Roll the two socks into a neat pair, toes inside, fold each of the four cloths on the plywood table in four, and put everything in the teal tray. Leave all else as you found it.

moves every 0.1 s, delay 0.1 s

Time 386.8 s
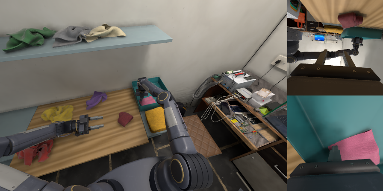C547 R492694414493600498600507503000e532615348 L433651333591524533466500594052e372580260

R503480497
R504474496
R505473494501500500510
R507471493503497500500
R510469491505494500520
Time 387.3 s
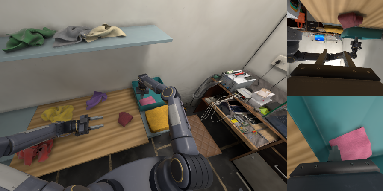C547 R494682412493600500600507505000e539604348 L433651333591524533466500594052e372580259

R514467488507493500500
R517466485507493500529
R520464483507493500500
R520467483506494500500
R513479488504496500500
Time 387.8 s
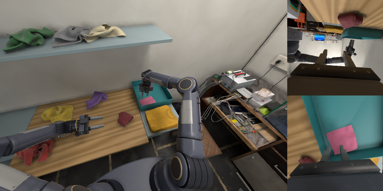C547 R502664405493599512598505518031e557583342 L433651333591524533466500594052e371580260

R505492495
R500499499
hold
R499499497500500500510
R494497488503496501500
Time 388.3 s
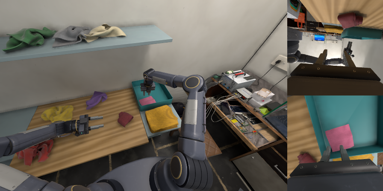C547 R504662403493599513598505520031e559581340 L433651333591524533466500594052e372580260

R487494478506491502520
R483494473508489502500
R481495472508488502530
R481497472508488502500
R480497471508488502514
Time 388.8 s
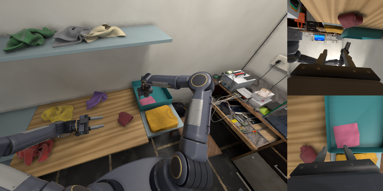C547 R495660390486596524592504539061e562573335 L433651333591524533466500594052e372580260

R480498471508489502500
R479499470508489502510
R479499470508489503500
R478499470508488503510
R478503470507487503500
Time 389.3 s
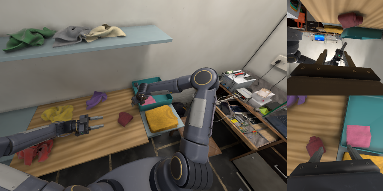C547 R484660375476591534582501557090e560565331 L433651333591524533466500594052e372580260

R478508470505487504510
R477516469504487505500
R477522469504487504510
R475526468505486504500
R476526470504487505500
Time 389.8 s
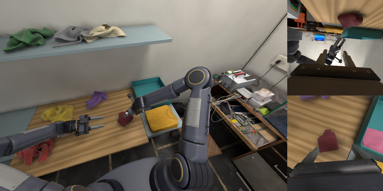C547 R471669359461586534565500576110e554568335 L433651333591524533466500594052e372580260

R485516481503492503500
R495505493
hold
hold
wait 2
R502500500
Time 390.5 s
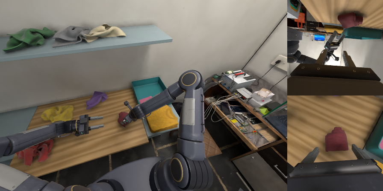C547 R467673354456584533560500580110e552573338 L433651333591524533466500594052e372580260

R503500501
hold
hold
hold
R494506506
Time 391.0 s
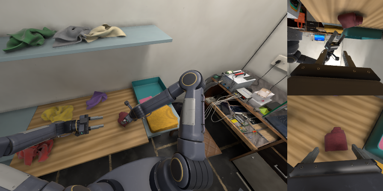C547 R467674354456584533560500580110e552573338 L433651333591524533466500594052e372580260

R488512512
R487514513
R488513512
R491514510
R492515508e493518508
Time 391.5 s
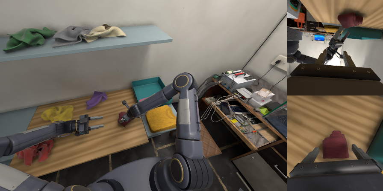C547 R462680360457584533560500580110e547579341 L433651333591524533466500594052e372580260

R494515505e496519508
R496515503
R497515503
R498517502
R498516501
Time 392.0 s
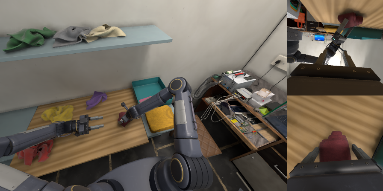C547 R458689363456584533560499580110e544588345 L433651333591524533466500594052e372580260

R499515500
R500509500
hold
hold
R501501500500500500500
